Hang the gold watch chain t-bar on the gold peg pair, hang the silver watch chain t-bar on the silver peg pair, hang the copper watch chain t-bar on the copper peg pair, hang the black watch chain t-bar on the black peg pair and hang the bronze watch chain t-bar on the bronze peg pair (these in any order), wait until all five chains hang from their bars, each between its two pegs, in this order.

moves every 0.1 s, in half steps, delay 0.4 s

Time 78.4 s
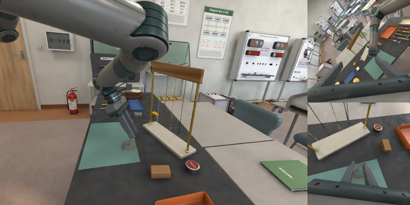C519 R484592397549587494489499401032e494491341 L409474420581559506475543414128e303486458

hold
hold
hold
hold
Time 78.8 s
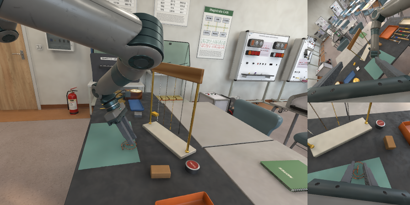C519 R483598397550587495489500401032e492495342 L409474420581559506475543414128e303486458

R501498498
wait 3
R499498497500500500480
R501502498
R501504498
R500508500500498500500
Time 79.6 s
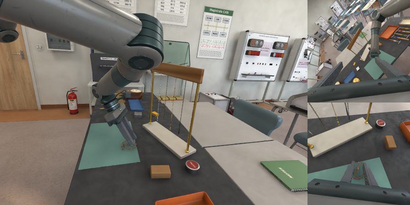C519 R483599397550587495490500401032e492495342 L409474420581559506475543414128e303486458

R500508500
R500508500
R500508500
R500510500
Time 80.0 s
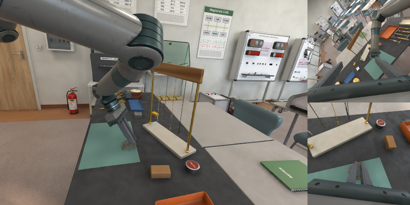C519 R484599397550587495490500401012e492495342 L409474420581559506475543414128e303486458

R500512500
R501514498
R499514497
hold
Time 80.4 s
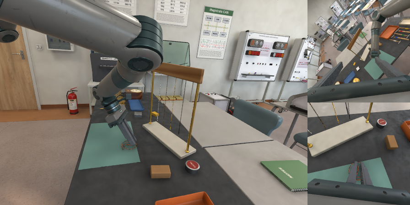C519 R484601397550587495490500400012e492496342 L409474420581559506475543414128e303486458

R498504499
R498498499
hold
hold
